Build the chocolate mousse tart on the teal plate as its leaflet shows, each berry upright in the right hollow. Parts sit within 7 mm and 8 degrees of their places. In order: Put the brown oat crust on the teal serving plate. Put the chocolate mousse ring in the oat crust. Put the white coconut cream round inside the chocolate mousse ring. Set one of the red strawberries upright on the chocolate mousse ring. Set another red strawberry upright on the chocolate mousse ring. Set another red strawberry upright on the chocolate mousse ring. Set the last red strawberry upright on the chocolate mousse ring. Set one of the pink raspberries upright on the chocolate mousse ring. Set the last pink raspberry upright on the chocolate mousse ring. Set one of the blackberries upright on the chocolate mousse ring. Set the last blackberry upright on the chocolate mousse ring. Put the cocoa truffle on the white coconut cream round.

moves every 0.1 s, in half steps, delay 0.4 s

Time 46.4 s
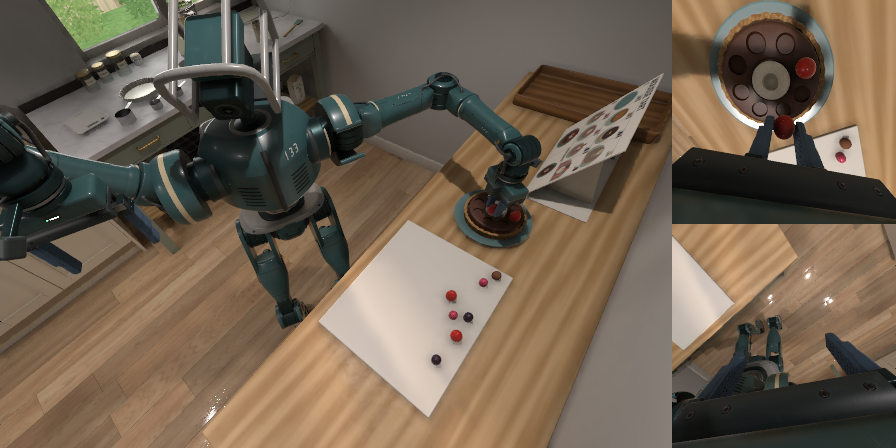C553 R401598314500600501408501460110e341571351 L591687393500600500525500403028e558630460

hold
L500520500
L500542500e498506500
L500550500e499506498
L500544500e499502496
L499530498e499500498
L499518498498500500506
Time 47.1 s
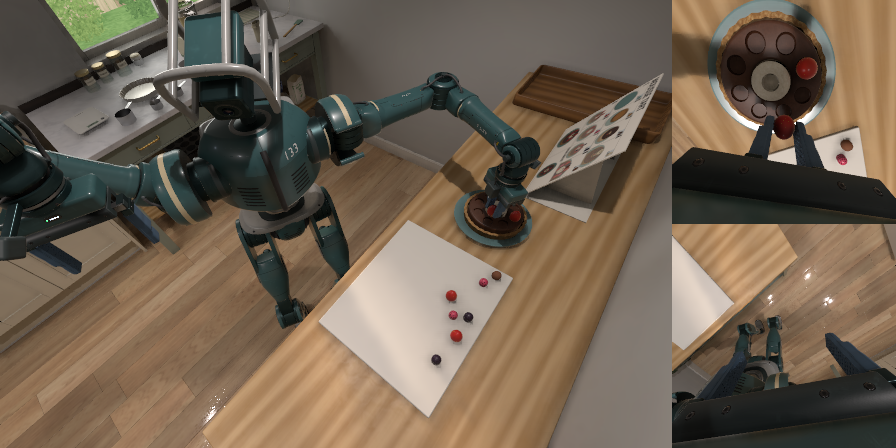C553 R401598314500600501408501460110e341571351 L591690393500600500525500403028e558630460

hold
L500502502500500500500
hold
hold
hold
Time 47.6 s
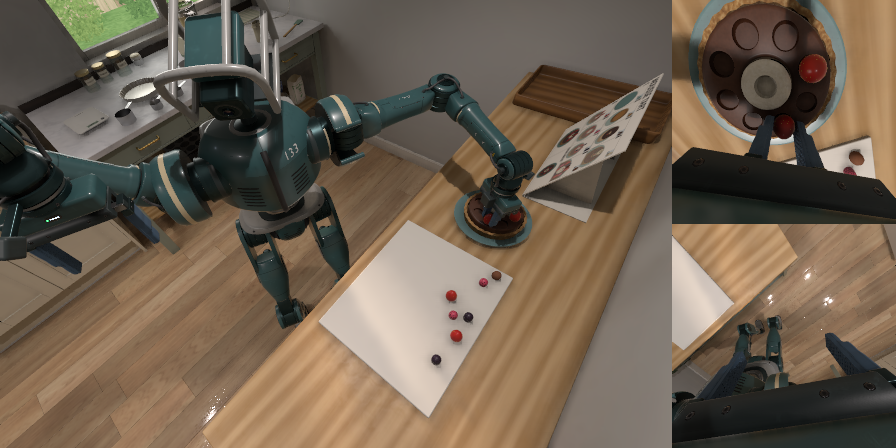C553 R401598314500600501408501460110e341571351 L591699393500600500525500403033e559631459

L500468500
L497440495
L480432473500504500500
L464442446500508500509
L450462426502512500500
L444480419502512500500
L443496414500510500500
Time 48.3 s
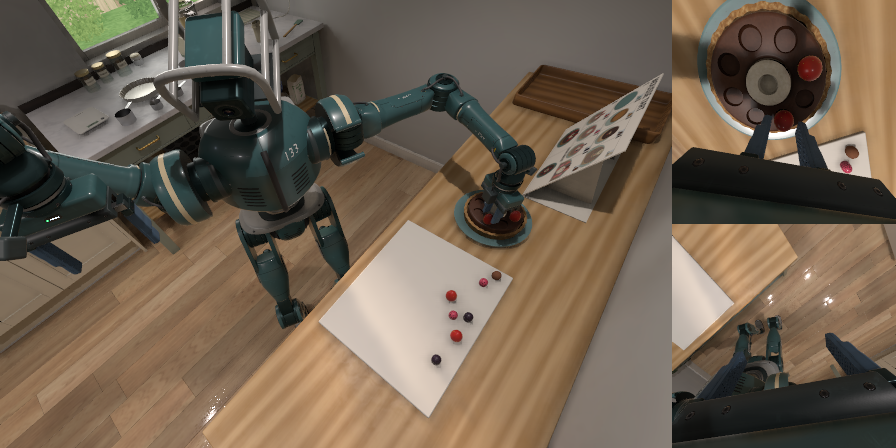C553 R401598314500600501408501460110e341571351 L591692392500600500525500403034e558631460

L443508414500510500500
L441518414500512500500e516488426
L442522416498512500500e511486420
L444526417498510500500
L445530419500510500500
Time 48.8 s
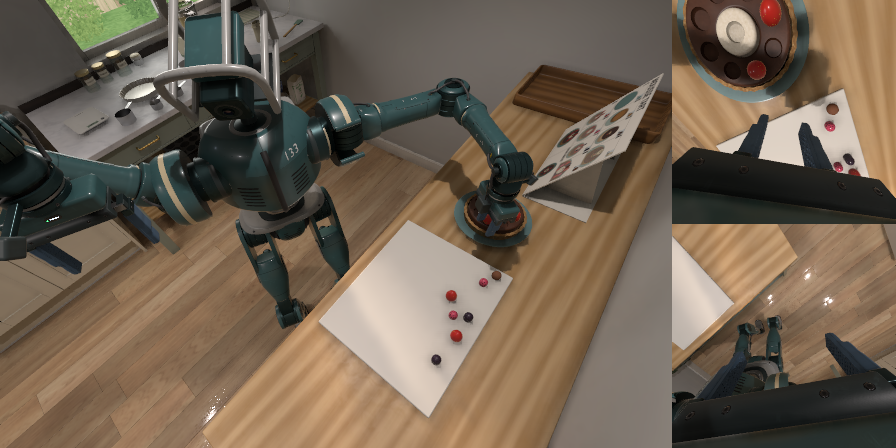C553 R401598314500600501408501460110e341571351 L578684374500600500516500401043e564629447

L445534421500510502500
L448536424500510502500
L457530438498510500500
L470522456
L483512477
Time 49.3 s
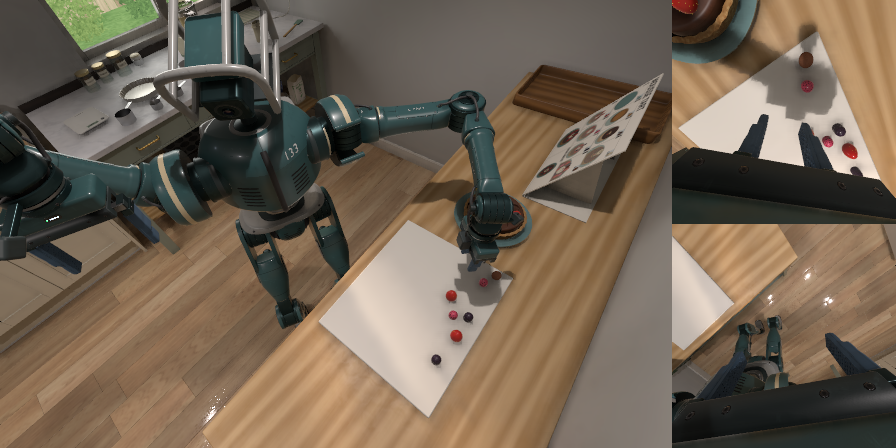C553 R401598314500600501408501460110e341571351 L563690351500600501506501400043e567626425

L494504492500502500500
L500500498
hold
hold
hold
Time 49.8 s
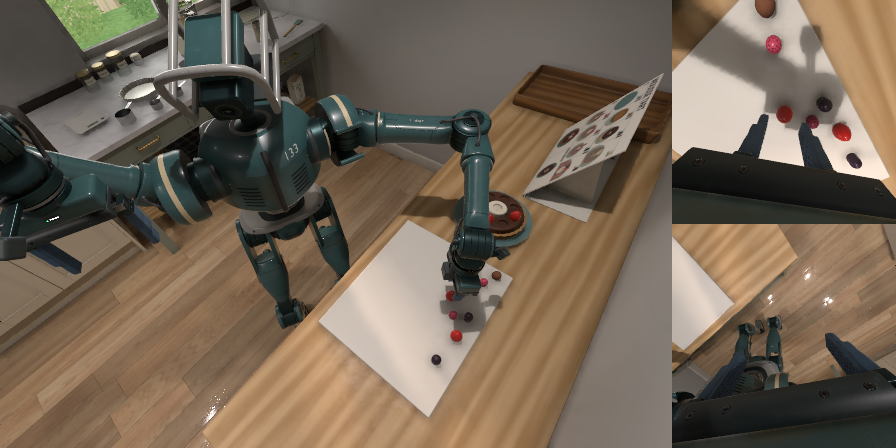C553 R401598314500600501408501460110e341571351 L553697337500600500500500400043e565628410

hold
hold
hold
L501500502
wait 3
L500524500
L500548500500500502500
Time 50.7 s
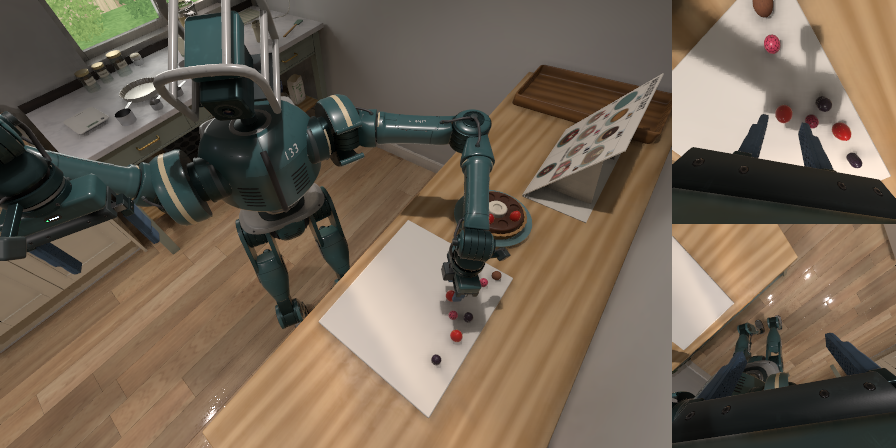C553 R401598314500600501408501460110e341571351 L553697337500600500499500400043e565628409

L500552500
L500540498
L500522500
hold
hold
L500500500498500500483
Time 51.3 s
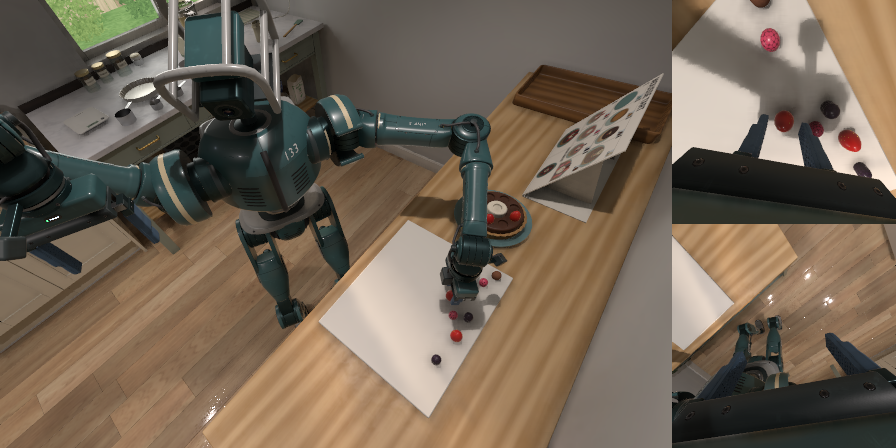C553 R401598314500600501408501460110e341571351 L553705337499600500499500400043e565631409

hold
hold
hold
hold
hold
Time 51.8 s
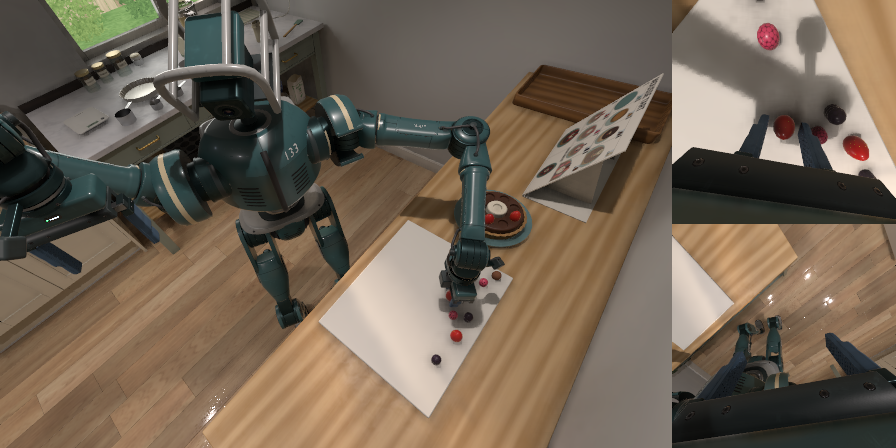C553 R401598314500600501408501460110e341571351 L553707337500600500499500400037e565632409

L500466500e502480500
L503434505
L514422528
L528432556502502500500
L539448579502504500500
L546466591500506500500
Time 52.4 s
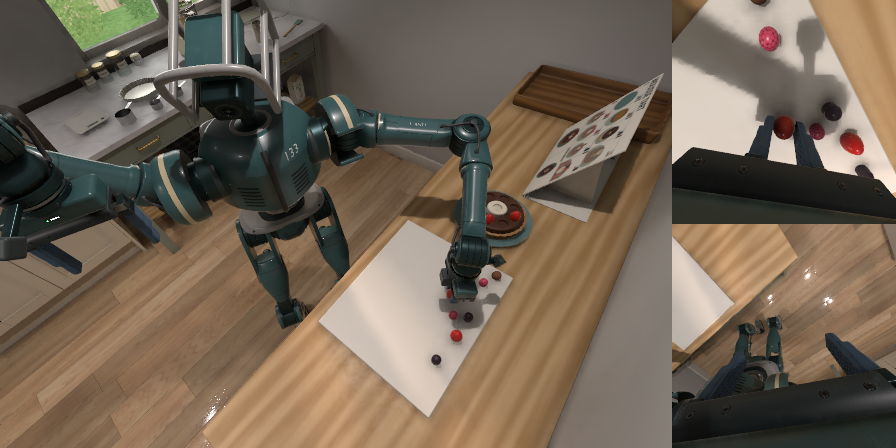C553 R401598314500600501408500460110e341571351 L553703337500600499499499400028e565631409

L549478596500506500500
L549484596502504500500
L549490596502504500500
L548492598502504499500
L548494598502504499500
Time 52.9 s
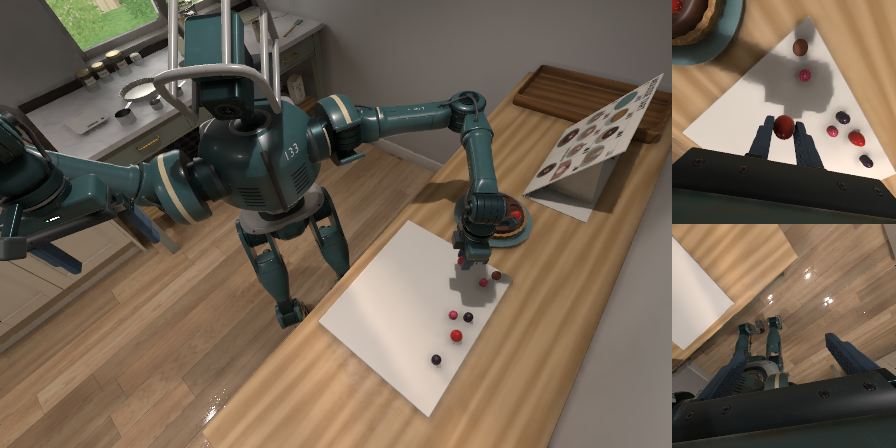C553 R401598314500600501408501460110e341571351 L562688355500600499495499400028e567626427

L548498598502506500500
L548502598
L548504598500504500500e460518571
L547504596500504500500e462516563
L544504591502504500500e465514551
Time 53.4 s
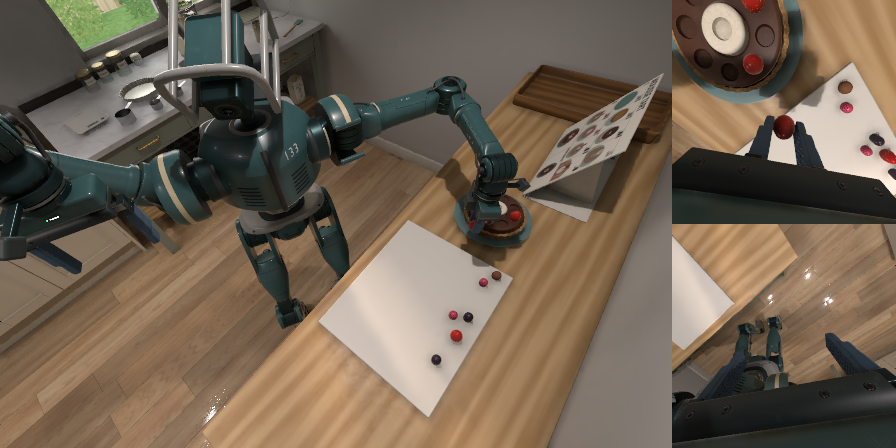C553 R401598314500600501408501460110e341571351 L575686381500600500491500400028e562629453

L537504577502504499500e473510537
L528504556
L515504530
L506502510
hold
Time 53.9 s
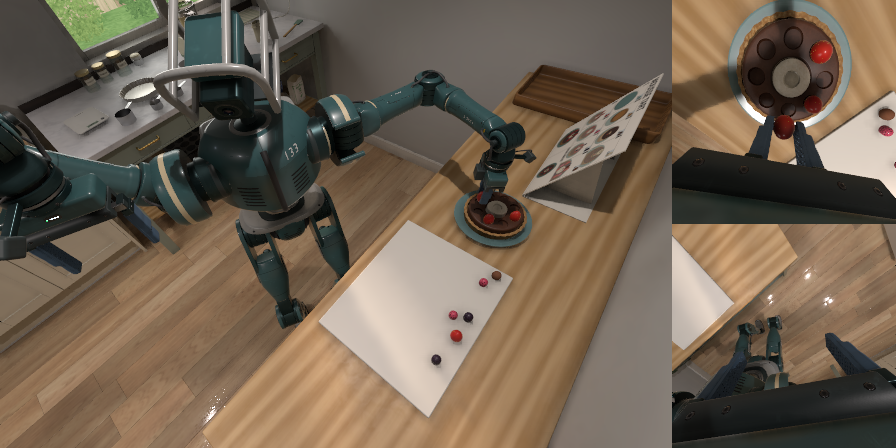C553 R401598314500600501408501460110e341571351 L588687407500600500487500401028e552633471

hold
hold
hold
hold
L498520500
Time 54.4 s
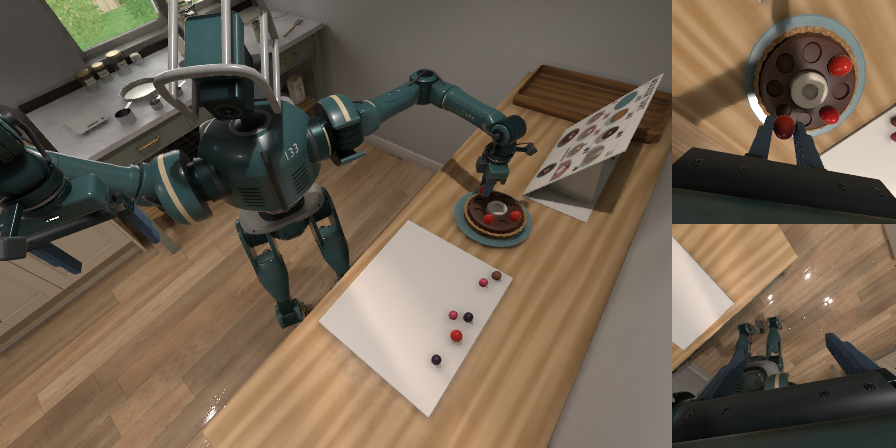C553 R401598314500600501408501460110e341571351 L590687412500600500486500401028e549634475

L498542500500502502500
L500550500
L500546500
L500532500
L500516500500500500506
L500506500
hold
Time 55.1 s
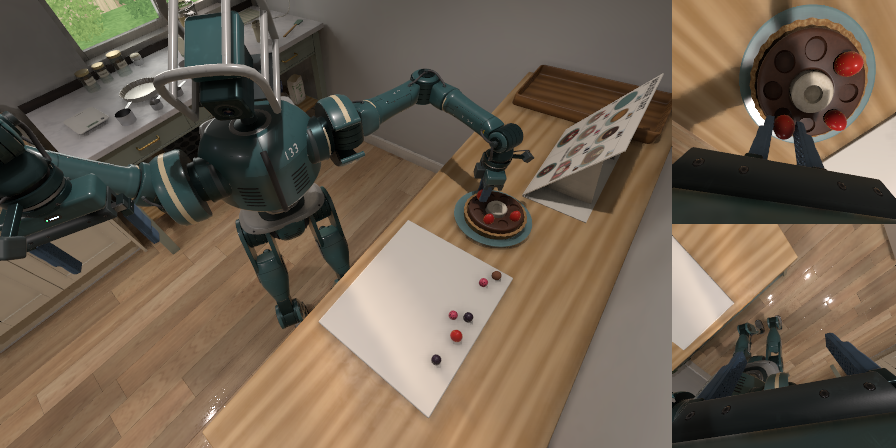C553 R401598314500600501408501460110e341571351 L590694412499600500486500401028e549633474

hold
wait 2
L500466500e494508507
L498436493498500500509
L484432463500498500500
L471446431500496500500
